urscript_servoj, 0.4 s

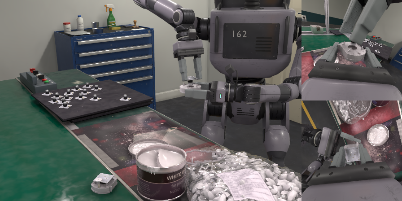R joints -47 141 49 102 -66 55 17, 502 -197 995, 30 18 -94, 53 -85 1, 43. L joints 43 -12 -37 60 -79 50 -76, 492 -204 946, 3 -100 4, -100 -3 1, 77. Torso joints 320. Camera 1697 -38 1311, -92 -24 -32, -24 97 -3
servoj([-0.8155, 2.4636, 0.8521, 1.7739, -1.1503, 0.9661, 0.2997]) # right
rq_move(138) # right
servoj([0.7548, -0.2060, -0.6492, 1.0510, -1.3846, 0.8730, -1.3326]) # left
rq_move(46) # left
set_torso([0.320])

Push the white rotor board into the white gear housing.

servoj([-0.8269, 2.4667, 0.8396, 1.7856, -1.1673, 0.9416, 0.3142]) # right
rq_move(153) # right
rq_move(68) # left
